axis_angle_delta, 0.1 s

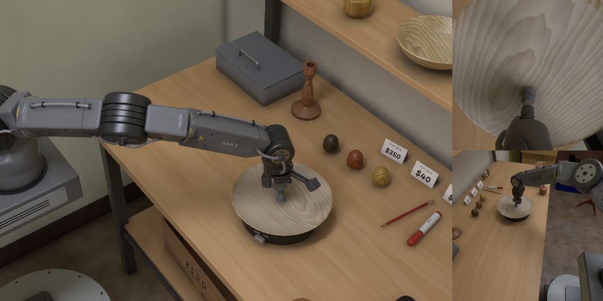R 571 -408 819, 13 -1 -99, -81 -58 -10, 40. Camera -189 -1228 2050, 42 59 -69, 81 -59 -1

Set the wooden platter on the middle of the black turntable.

position: -1.5 -0.5 2.9; rotation: 0.24 -0.94 -0.24 5.7
